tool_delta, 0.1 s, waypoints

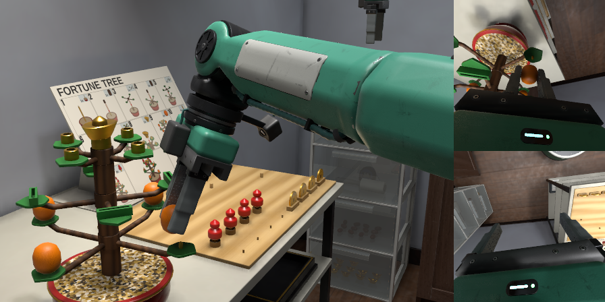R 390 88 1368, 0 100 0, -42 0 -91, 110. L -67 253 578, -36 92 -13, 35 1 -94, 29. Base. Camera 431, 0 28 96, 100 1 0

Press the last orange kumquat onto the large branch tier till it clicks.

R500499500500500500500 L510502504500500501471 B500500500
